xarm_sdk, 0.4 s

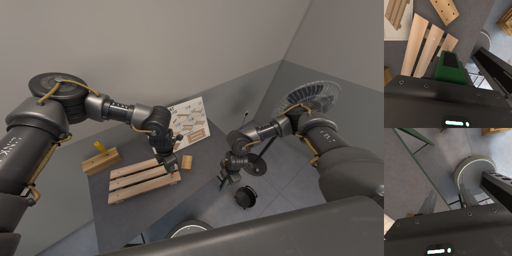R 346 -237 82, 0 0 -100, -99 -17 0, 57. L 420 46 195, -1 1 -100, -90 -43 0, 42. Base. Camera 125 -14 770, 66 -12 -74, -17 -98 0
right.set_servo_cartesian([346.2, -237.0, 82.4, -180.0, 0.2, -80.4])
right.set_gripper_position(437)
left.set_servo_cartesian([420.2, 45.9, 195.0, 179.9, 0.5, -64.8])
left.set_gripper_position(323)
base.move(0.0, 0.0, 0.0)

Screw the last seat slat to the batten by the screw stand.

right.set_servo_cartesian([347.8, -237.0, 81.9, -180.1, 0.2, -80.4])
left.set_servo_cartesian([421.4, 46.7, 184.4, 180.0, 0.1, -65.2])
left.set_gripper_position(246)
